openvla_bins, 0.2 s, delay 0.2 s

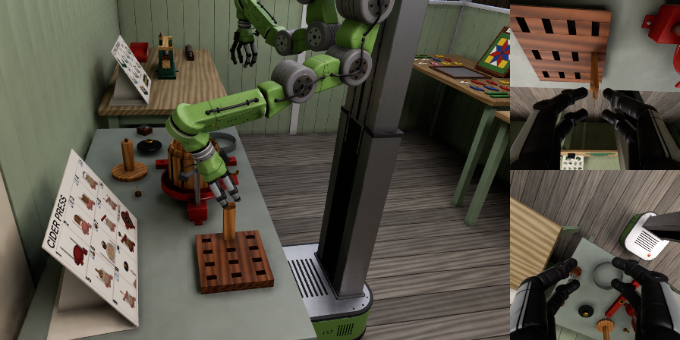R -53 -484 1770, -5 87 48, 69 38 -61, 50, tips 18 -33 147, 18 33 147, -18 33 146, -18 -32 146. L -70 73 1089, 39 75 54, -22 -49 84, 22, tips 18 19 147, 18 -19 146, -18 -19 147, -18 19 146. Base. Camera 765, 6 -87 -48

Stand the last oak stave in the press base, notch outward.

128 128 128 128 128 128 101 128 128 128 128 128 128 128 128 128 128 128 128 127 140 135 128 128 128 45 128 128 128 128 128 128 128 128 128 128 128 128 128 128 128
